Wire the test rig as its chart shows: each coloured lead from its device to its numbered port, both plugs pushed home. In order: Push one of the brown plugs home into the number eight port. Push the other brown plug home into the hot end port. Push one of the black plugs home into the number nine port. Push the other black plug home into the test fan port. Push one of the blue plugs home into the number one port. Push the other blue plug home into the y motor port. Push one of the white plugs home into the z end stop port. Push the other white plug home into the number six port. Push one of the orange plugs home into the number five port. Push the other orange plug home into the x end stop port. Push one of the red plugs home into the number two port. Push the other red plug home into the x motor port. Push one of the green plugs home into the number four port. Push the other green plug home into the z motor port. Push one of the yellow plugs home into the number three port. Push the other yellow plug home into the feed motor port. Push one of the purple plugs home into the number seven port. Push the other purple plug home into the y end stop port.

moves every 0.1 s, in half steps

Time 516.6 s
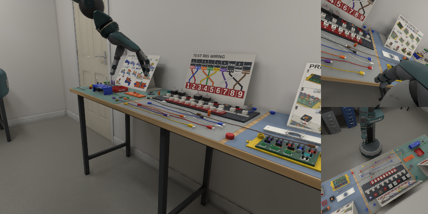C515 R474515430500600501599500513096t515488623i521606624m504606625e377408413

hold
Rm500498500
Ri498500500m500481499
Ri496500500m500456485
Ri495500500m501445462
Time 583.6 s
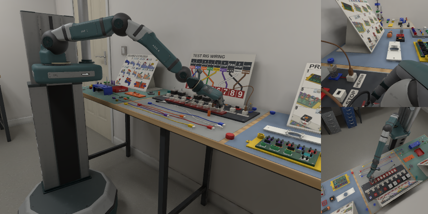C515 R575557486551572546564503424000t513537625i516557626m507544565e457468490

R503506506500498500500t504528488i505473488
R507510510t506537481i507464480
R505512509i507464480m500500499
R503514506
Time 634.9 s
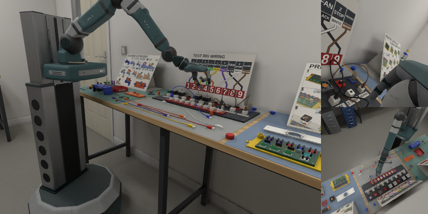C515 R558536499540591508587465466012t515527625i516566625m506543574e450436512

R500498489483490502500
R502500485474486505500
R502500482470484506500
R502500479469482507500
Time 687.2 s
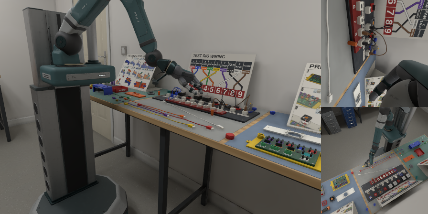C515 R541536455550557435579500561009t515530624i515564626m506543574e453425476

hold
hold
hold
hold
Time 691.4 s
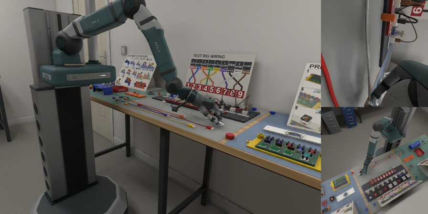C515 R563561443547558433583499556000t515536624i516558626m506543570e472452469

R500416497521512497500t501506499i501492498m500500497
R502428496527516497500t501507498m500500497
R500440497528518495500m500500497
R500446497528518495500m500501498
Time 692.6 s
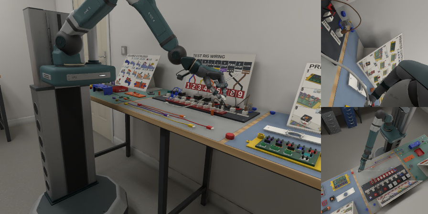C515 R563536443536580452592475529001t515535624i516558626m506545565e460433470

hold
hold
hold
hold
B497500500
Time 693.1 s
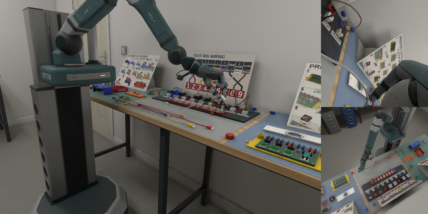C515 R563536443536580452592475529001t515535624i516558626m506545565e460433470

B486500500
B472500500
B457500499
B446500498
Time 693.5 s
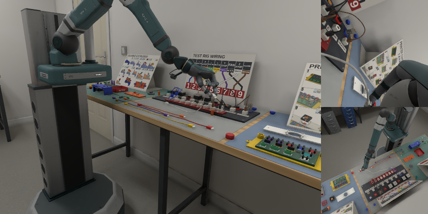C515 R554536452536580452592476529001t515535624i516558626m506545565e453433477

B438500498
B436500498
B438500499
B445500499
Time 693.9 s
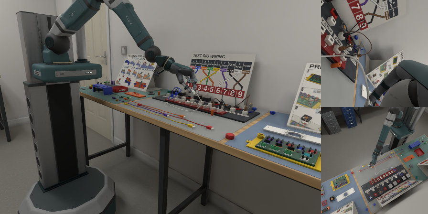C515 R535536470536580452592475529001t515535624i516558626m506545565e435433495

B454500500
B467500500
B482500500
B499500506
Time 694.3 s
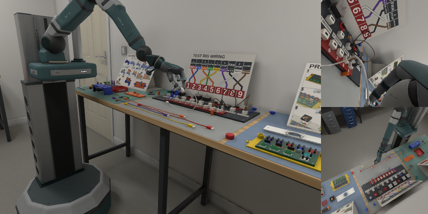C515 R527535478536580452592475529001t515535624i516558626m506545565e424433505

B516501521
R504504499 B531501541
R503502503 B542503557
R503502503 B548503565
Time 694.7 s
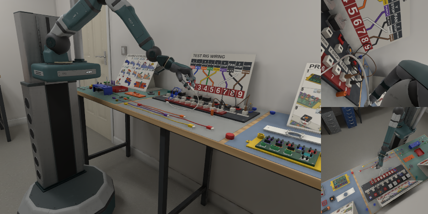C515 R542536491542580457588475540001t515535624i516558626m506545565e434433505

R501500501500500500500 B548503564
B542503553
B530502540
Rt502508498 B515501520
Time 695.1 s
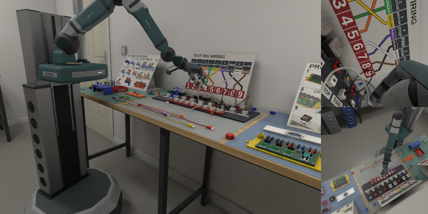C515 R558536508547580463582476552001t515535624i516558626m506545565e451433508

R496496498
hold
hold
hold
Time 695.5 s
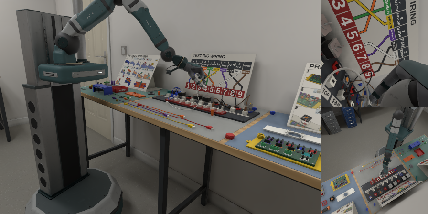C515 R558536507547580463582475552001t515535624i516558626m506545565e451433508

hold
hold
R507500496508506500500
R514498492517512501500
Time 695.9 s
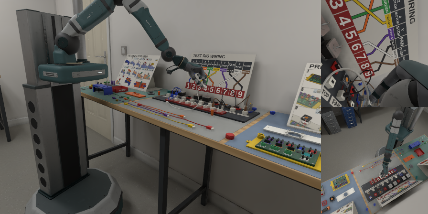C515 R558536507546581465583474549001t516535624i516558626m506545565e451433507

R520498487524516502500
R523498484527518502500
R526498484528520501500
R528498483531522501500
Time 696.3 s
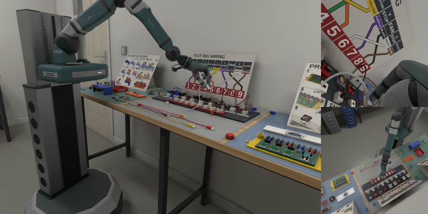C515 R563536505541588475589468532001t516535624i516558626m506545565e453435506

R528498483531522501500
R526498481531522501500
R526500481531522501500
R526498481531524498500
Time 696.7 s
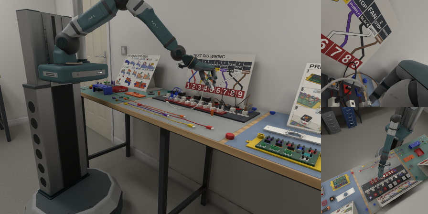C515 R569536502536592489593464509001t515535624i516558626m506545565e456439504

R526500481531524498500
R526500481530522500500
R528498483530522500500
R526500481530522500500
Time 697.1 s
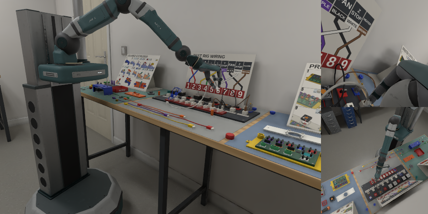C515 R574536499536593503593465486001t515535624i516558626m506545565e458442502

R526500481531524498500
R525500480531524498500
R526498481531524498500
R525500483530522500500
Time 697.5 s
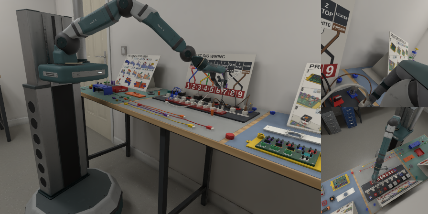C515 R580536496537591518588471464001t515535624i516558626m506545565e461447500

R525502483530522500500
R526504481531524498500
R525506480530524497500
R523510481528524498500
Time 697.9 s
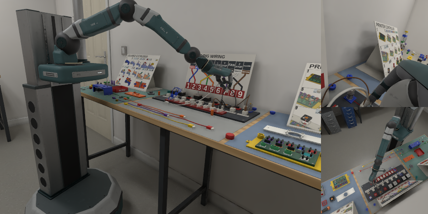C515 R585536493542585531581480444001t515535624i516558626m506545565e463452498

R523518481528524498500
R525528483530524497500
R523538484528522498500i501493498m500500499
R522544485526520498500
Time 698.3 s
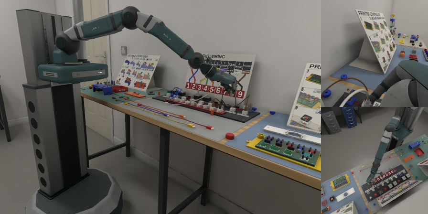C515 R590542490548578541571493430001t515535624i516558626m506545565e467460497

R518544487520516498500
R512540489516512499500
R507524493
hold
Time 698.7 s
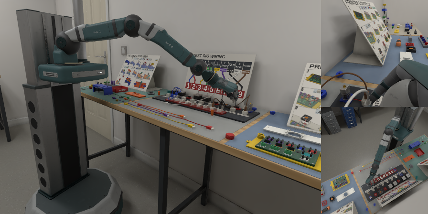C515 R593549489551574544565500424001t516535624i516558626m506545564e469469496

hold
R499498499
R499500499501502499500
hold
R504506510499498501500
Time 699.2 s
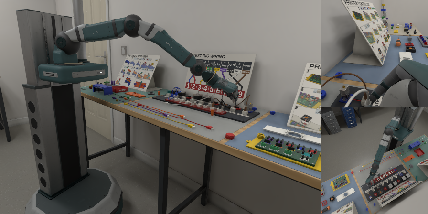C515 R593549489552573544565500424001t516535624i516558626m506545564e469469496

R512518527496492501500
R514530533496492501500
R508538523
R502530509500498500500
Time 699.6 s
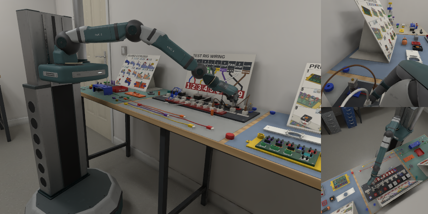C515 R595554494549575544568499427001t516535624i516558626m506545564e471475498

R500516503
hold
hold
hold
hold
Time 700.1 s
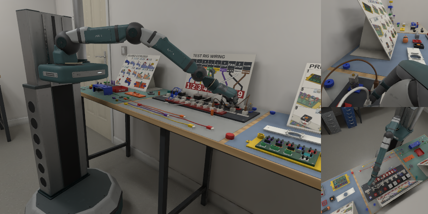C515 R595556494549575545568499427001t516535624i516558626m506545564e471477498

hold
R500498497
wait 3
R500500500499498499500
R499502501496498498500
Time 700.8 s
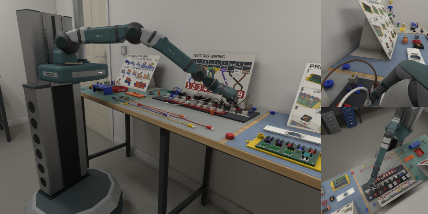C515 R595556494549575544568498427001t516535624i516558626m506545564e471476498

R500506503
R500508503
R499510501500500500500
R499510501
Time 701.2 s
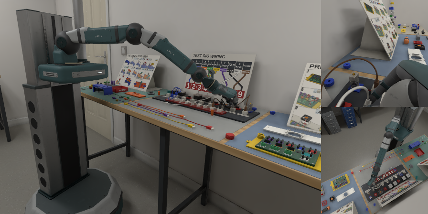C515 R595557494549575544569497428001t516536624i516558626m506545564e471477498

Rt500508497i501491497
Rt500509497i502490496
Rt500511497i502488496m500500499
Rt500512496i502487495
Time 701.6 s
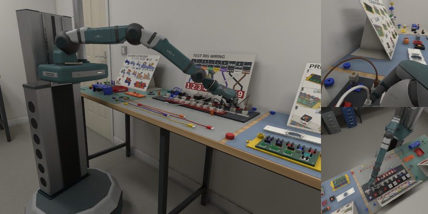C515 R595558494550575544569497428000t516536624i516558626m506545564e471478498

Rt501517494i503483493
R501510504t502526488i505473487
R504514507499498501500t504533484i507467482
R504514507
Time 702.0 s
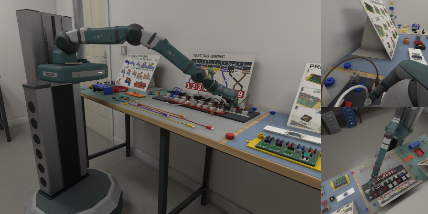C515 R595558495549575544569496428000t516537624i516557626m506545563e471478498

R501516504i506466482
R496518501
R493518498t503532484
R493518498
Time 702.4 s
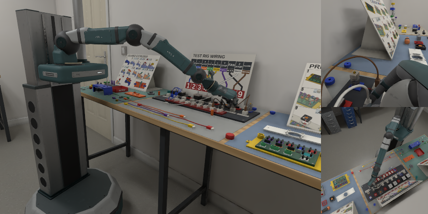C515 R595558494549575544570496428000t516538624i516558626m506545563e471479498

R496518501501500501500
R501520504
R505520509
R502522509
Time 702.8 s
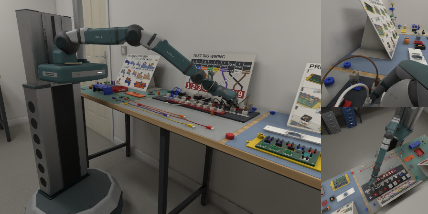C515 R595559495550575544569496428000t516538624i516558626m506545563e471479498

hold
R496516501
R493518498
R493520498
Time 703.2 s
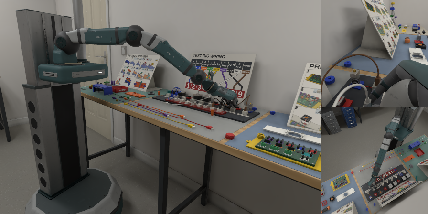C515 R595560495550575544570496428000t516538624i517558626m506545563e471479498

R494520500
R497522503
R497522503
hold
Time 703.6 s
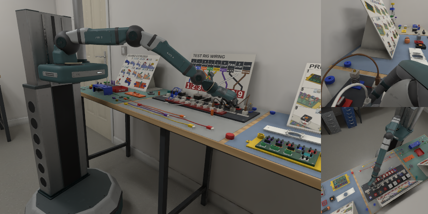C515 R595560495550574544569495428000t517538624i517558626m506545563e471480498

hold
R500514503
R500508503
R500506503
hold
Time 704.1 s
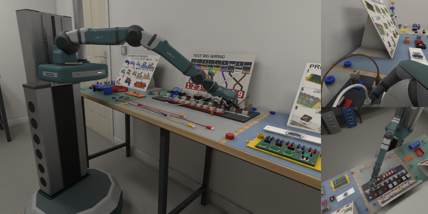C515 R595559495550575544570496428000t516538624i517558626m506545563e471479498

hold
R500504503t502516494i503481493
R500502503t501500500i500499500
R500500503t500498500i499502500
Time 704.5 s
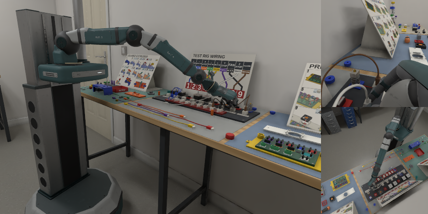C515 R595559495549575544570496428000t516537624i518559627m506545563e471479498

Rt500496500i499504500
Rt500494500i499506499m500500502
R499498499t500494500m500499505
R488478490500502500500t499496500i498502499m500499504
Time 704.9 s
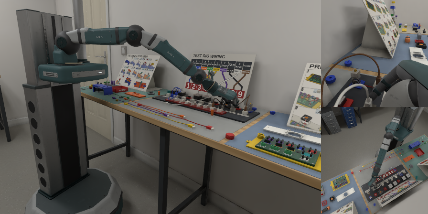C515 R595559495549575544570497428008t516531624i516565626m506544565e471479498

R478454479m500499507
R474430478500504500500
R477422481i500499500m500500505
R482430487
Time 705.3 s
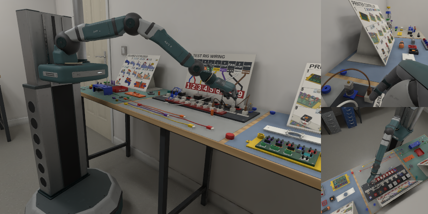C515 R591547491550575543568497427009t515530624i515565625m507543572e468465497

R488446490500502500500m500501502
R495472494
R499490499
hold
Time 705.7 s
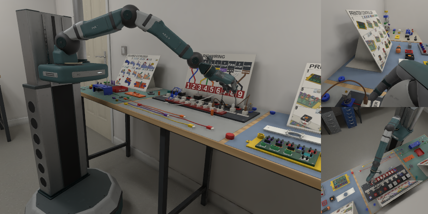C515 R589540490551575543567497426009t515530624i515564626m507544574e466459496

hold
R479500495504504507500
R456498491509508516500
R435496486513512523500
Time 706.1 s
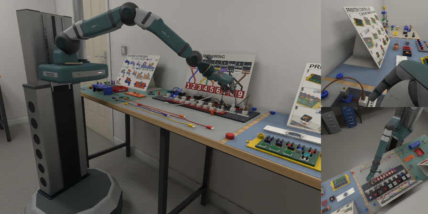C515 R585540489548576544566502424009t515530624i515564625m507544574e464455496

R426496484516514526500
R420496484516516529500
R417496484517518530500
R416496483517518530500
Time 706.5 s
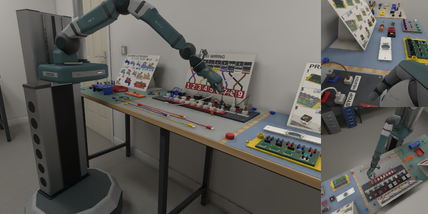C515 R569539485538579548554522419009t515530624i515564625m507544574e458444495

R417496481516520532500
R419496483516520532500
R419496483516520532500
R419496483514520530500
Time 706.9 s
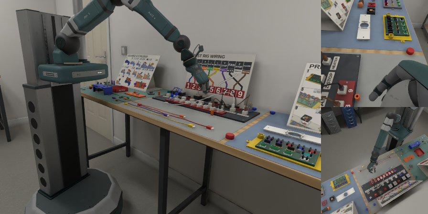C515 R552538482528581552536541416009t515530624i515564625m507544574e452436493

R417496481514522530500
R419498483514522530500
R419498483512522530500
R420498484512522530500
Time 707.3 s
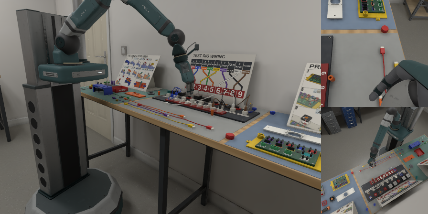C515 R535538478520581555513554417009t515530624i515564625m507544574e447430491

R420496484512522530500
R420496481512524530500
R421498483512524530500
R421498483510524529500
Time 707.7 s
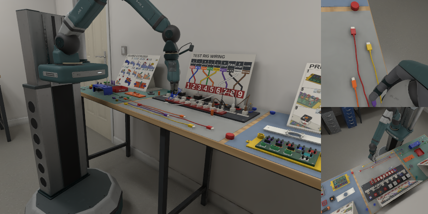C515 R518537475514580558487560421009t515530624i515564625m507544574e442426489

R423498484510524529500
R423498484509524530500
R424498486509524530500
R424498486509526530500
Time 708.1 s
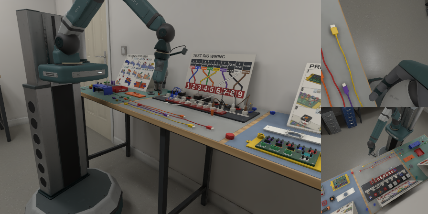C515 R502537471508579561462559429009t515530624i515564625m507544574e439424486

R427498486507526529500
R431498487507524526500
R438498489506520524500
R449498492505516520500
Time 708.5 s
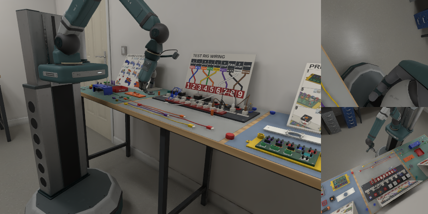C515 R488536468505577564440554440009t515530624i515564625m507544574e436424483

R463500496504512516500
R482500498502508509500
R493500501
hold
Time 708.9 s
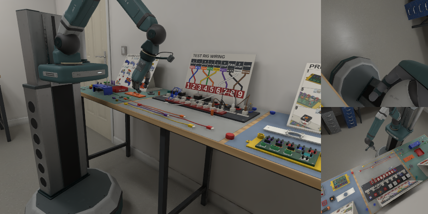C515 R483536467503576565433550445009t515530624i515564625m507544574e436424482

R501500501
hold
hold
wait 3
B501500503
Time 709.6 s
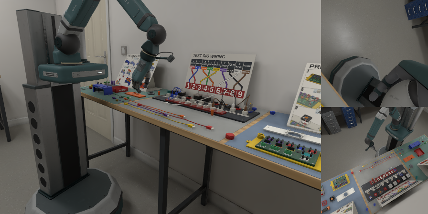C515 R483536467503576565433550445009t515530624i515564625m507544574e436424482

B503500512
B507500526
R503502503 B511500540
B515501551
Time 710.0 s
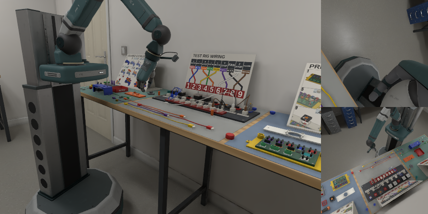C515 R488536474499576565437550440009t515530624i515564625m507544574e440424485

B518501560
B520501566
B520501571
B520501575
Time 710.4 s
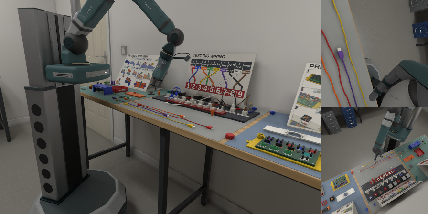C515 R501536494486576564450550429009t515530624i515564625m507544574e452424495

R500498503500500500500 B521501577
B520501573
R500500500 B518501567
B515501559
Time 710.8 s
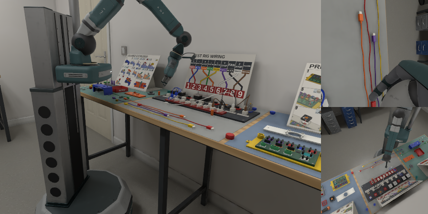C515 R510536518473576559466550420009t515530624i515564625m507544574e462424509

B513501549
R500500497 B509501537
B505500523
B501500510
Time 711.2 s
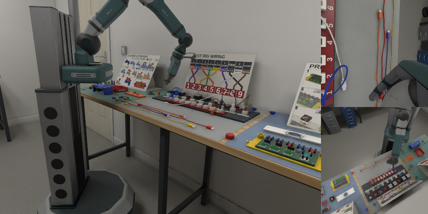C515 R513536530467576556475550417009t515530624i515564625m507544574e466424516

R499498496
hold
hold
hold
